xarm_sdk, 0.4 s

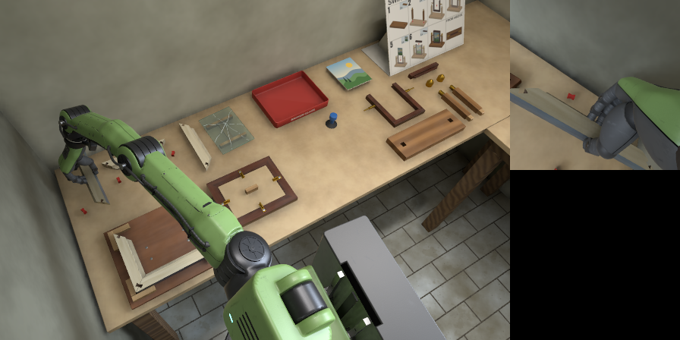R 380 -699 913, -25 1 -97, 96 13 -25, 23, tips 15 27 124, 24 64 125, 6 65 125, -10 43 56. Base. Camera 156 83 1922, -22 -50 -84, -92 39 1
arm.set_servo_cartesian([380.4, -699.1, 913.3, -165.8, -2.6, 97.3])
arm.set_gripper_position(203)
arm.move_thumb(14.7, 26.6, 124.0)
arm.move_index(24.1, 64.1, 125.5)
arm.move_middle(6.3, 65.0, 125.3)
arm.move_ring(-10.2, 42.8, 56.0)
base.move(0.0, 0.0, 0.0)

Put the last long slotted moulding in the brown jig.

arm.set_servo_cartesian([379.8, -698.6, 925.7, -165.8, -2.5, 97.2])
arm.set_gripper_position(73)
arm.move_thumb(17.0, 43.1, 119.4)
arm.move_index(22.9, 55.3, 122.3)
arm.move_middle(6.0, 57.1, 121.7)
arm.move_ring(-10.2, 42.0, 56.4)
base.move(0.2, 0.0, 0.0)
